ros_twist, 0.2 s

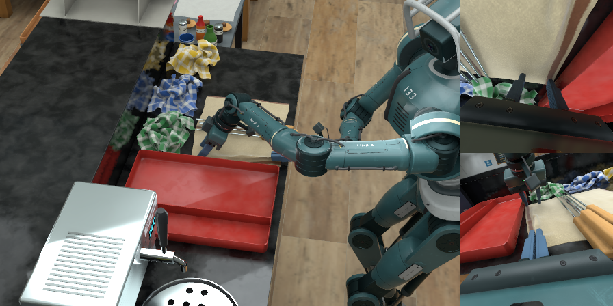R 458 76 25, 98 1 -20, 1 -100 1, 2. L 670 84 23, 48 1 -88, 0 100 1, 43. Base. Camera 372 1545 1359, 11 -73 -67, -99 -16 1

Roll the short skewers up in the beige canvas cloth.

right_twist: {linear: {x: 0.000, y: 0.000, z: 0.000}, angular: {x: 0.00, y: 0.00, z: 0.00}}
right_gripper: {position: 0.004}
left_twist: {linear: {x: 0.000, y: -0.001, z: -0.018}, angular: {x: 0.00, y: 0.00, z: 0.00}}
left_gripper: {position: 0.043}
cmd_vel: {linear: {x: 0.000, y: 0.000}, angular: {z: 0.00}}
